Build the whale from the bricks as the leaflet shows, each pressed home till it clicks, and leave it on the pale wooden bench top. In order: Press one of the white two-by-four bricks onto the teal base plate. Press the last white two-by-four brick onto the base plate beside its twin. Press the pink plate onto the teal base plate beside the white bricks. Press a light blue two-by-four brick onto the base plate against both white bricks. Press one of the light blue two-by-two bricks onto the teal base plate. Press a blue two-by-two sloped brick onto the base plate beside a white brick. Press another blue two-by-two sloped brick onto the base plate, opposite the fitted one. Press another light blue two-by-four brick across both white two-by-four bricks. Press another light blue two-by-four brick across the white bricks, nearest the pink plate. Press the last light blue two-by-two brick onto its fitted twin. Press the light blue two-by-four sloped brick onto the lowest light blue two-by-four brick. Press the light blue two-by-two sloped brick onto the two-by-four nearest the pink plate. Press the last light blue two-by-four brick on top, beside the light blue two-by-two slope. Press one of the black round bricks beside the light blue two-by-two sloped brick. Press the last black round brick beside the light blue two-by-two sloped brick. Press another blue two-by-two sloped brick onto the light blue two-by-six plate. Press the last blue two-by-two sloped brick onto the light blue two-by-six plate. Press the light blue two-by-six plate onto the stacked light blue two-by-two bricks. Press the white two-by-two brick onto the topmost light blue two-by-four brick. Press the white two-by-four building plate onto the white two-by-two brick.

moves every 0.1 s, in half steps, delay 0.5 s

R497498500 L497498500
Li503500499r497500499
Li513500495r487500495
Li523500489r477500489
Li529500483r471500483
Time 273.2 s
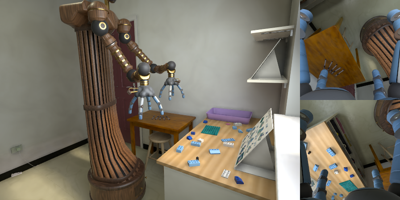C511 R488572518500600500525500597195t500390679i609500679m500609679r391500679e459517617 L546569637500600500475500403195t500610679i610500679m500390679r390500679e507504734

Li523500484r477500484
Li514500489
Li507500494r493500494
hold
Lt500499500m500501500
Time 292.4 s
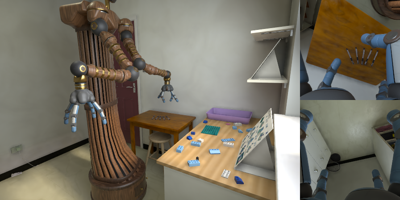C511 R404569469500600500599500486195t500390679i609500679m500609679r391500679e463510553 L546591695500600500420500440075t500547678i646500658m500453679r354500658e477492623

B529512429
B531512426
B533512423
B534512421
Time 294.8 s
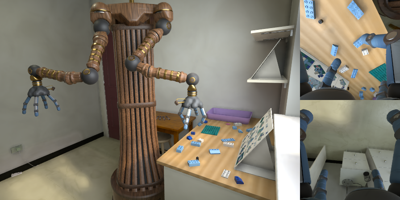C511 R299569547500600500527500404195t500390679i609500679m500609679r391500679e399510527 L562591510500600501413500549075t500547678i646500658m500453679r354500658e468492545

hold
hold
hold
hold
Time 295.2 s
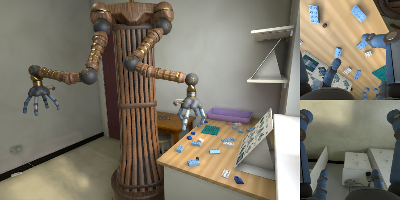C511 R298569549500600500526500404195t500390679i609500679m500609679r391500679e399510527 L561591508500600501413500550075t500547678i646500658m500453679r354500658e468492544

R502496504e498506496 L502498504e498504499
Re498510496 Le497508498
Re498512496 Le498510496
Re497512493 Le496510495
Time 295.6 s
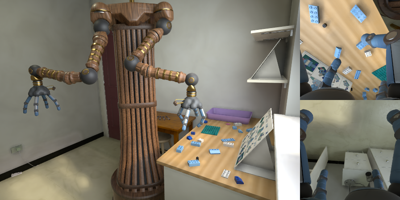C511 R298569548500600500526500404195t500390679i609500679m500609679r391500679e399510527 L561591508500600501413500550075t500547678i646500658m500453679r354500658e468492544

Re496514492 Le496512495
Re495516494 L502498501e496514495
Re495520494 Le495516494
Re495522494 Le495518494
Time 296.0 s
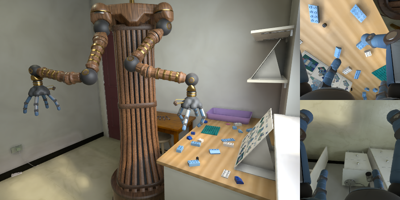C511 R298569549500600500526500403195t500390679i609500679m500609679r391500679e399512527 L562591509500600500413500550075t500547678i646500658m500453679r354500658e468494544

Re493522493 Le495520494
Re491524491 Le495520494
Re490526490 Le493522493
R502496501e491526489 Le494524491
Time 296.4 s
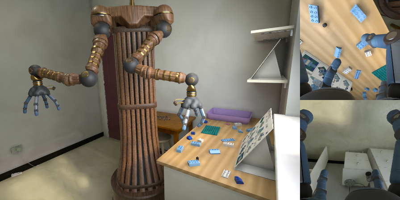C511 R298569549500600500526500404195t500390679i609500679m500609679r391500679e398516526 L562591509500600500413500550075t500547678i646500658m500453679r354500658e467497543

Re489528487 Le494526491
Re488530489 Le494526491
Re487530491 Le494526491
Re487528491 Le496526492
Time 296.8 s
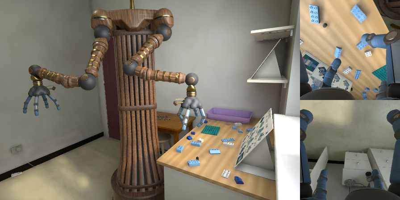C511 R298569549500600500526500404195t500390679i609500679m500609679r391500679e396522524 L562591509500600500413500550075t500547678i646500658m500453679r354500658e465502542

Re488526489 Le496526492
Re487526488 Le496526492
Re486524485 Le497526490
Re486516478 Le497526490
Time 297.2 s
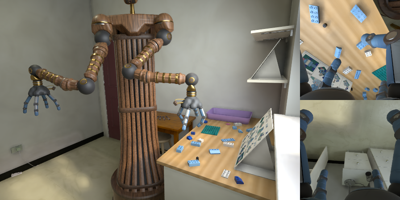C511 R298569549500600500526500403195t500390679i609500679m500609679r391500679e394528522 L562591509500600500413500550075t500547678i646500658m500453679r354500658e464508540

Re488506469 Le497526490
Re487502466 Le497524490
Re488502469 Le497524490
Re487504473 Le497524490
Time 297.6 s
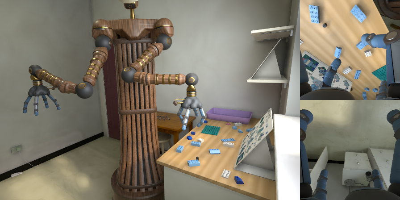C511 R298569549500600500526500404195t500390679i609500679m500609679r391500679e391534519 L562591509500600500413500550075t500547678i646500658m500453679r354500658e463514539

Re489504475 Le500526490
R502498504e489504475 Le500526490
Re489504475 Le498524489
Re489506477 Le498524489
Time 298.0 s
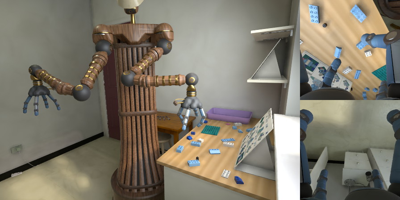C511 R298569548500600500526500404195t500390679i609500679m500609679r391500679e388535513 L561591508500600500413500550075t500547678i646500658m500453679r354500658e462519537

Re490506480 Le500526490
Re490504480 Le500524490
Re491506481 Le500522490
Re490506483 Le500522490
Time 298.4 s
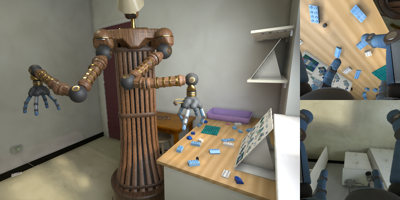C511 R298569549500600500526500404195t500390679i609500679m500609679r391500679e385536507 L561591508500600500413500550075t500547678i646500658m500453679r354500658e461525535

Re492508484 Le500522490
Re492508487 Le500520490
Re494504488 Le500516493
Re497502490 Le500514493
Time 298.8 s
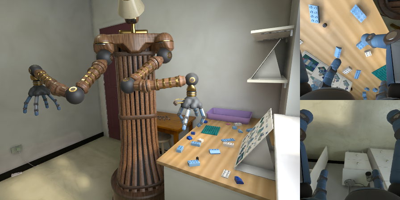C511 R298569549500600500526500404195t500390679i609500679m500609679r391500679e382538503 L562591508500600500413500550075t500547678i646500658m500453679r354500658e461530533

R502500501e499502492 L502502504e501512496
Re499504494 Le500510497
hold
Re501502496 Le500506497
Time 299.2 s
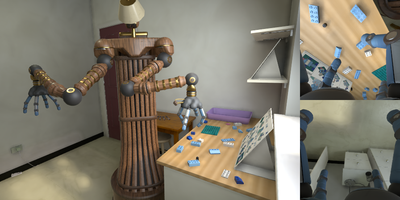C511 R298569549500600500526500404195t500390679i609500679m500609679r391500679e380539500 L561591508500600500413500550075t500547678i646500658m500453679r354500658e461535530

hold
hold
hold
R502500504 L502502501
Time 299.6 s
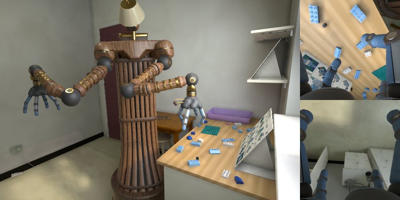C511 R298569548500600500526500404195t500390679i609500679m500609679r391500679e379539499 L562591509500600500413500550075t500547678i646500658m500453679r354500658e461537530

hold
hold
L512508504t500503500m500497500e504484488
L527520507t500505500m500495500e511472474
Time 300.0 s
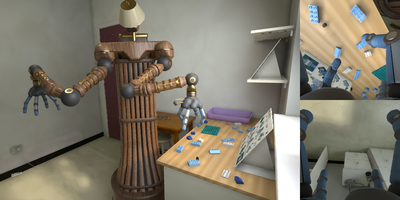C511 R298569548500600500526500404195t500390679i609500679m500609679r391500679e379539499 L562591509500600501413500550075t500547678i646500658m500453679r354500658e461537529

L549530513e535490466
L572536517e557518465
L589542520e577532464
L601544524e590536464
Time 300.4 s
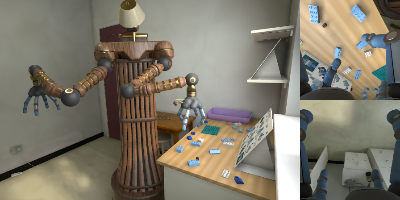C511 R298569549500600500526500404195t500390679i609500679m500609679r391500679e379539499 L563593509500600500413500550078t500549679i646500658m500451679r354500658e462536528

L607546525e598536467
L607548525498500499500e600536474
L607548525e601536479
L607548525e602534485
